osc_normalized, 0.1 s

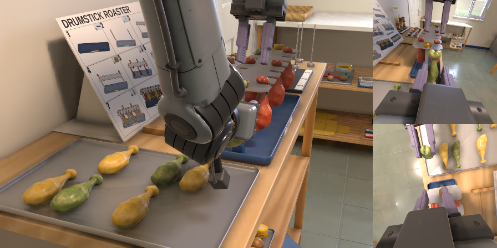R 178 24 215, -4 34 -94, 100 10 0, 33. L 157 136 153, 10 -98 -17, -99 -9 -6, 31. Base. Camera -89 808 397, 43 -83 -36, -89 -46 0

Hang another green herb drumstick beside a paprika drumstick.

[-0.025, 0.103, 0.007, 0.000, 0.000, 0.000, 0.30, 0.002, -0.063, 0.033, -0.093, -0.012, 0.000, 0.43, 0.000, 0.000, 0.000]
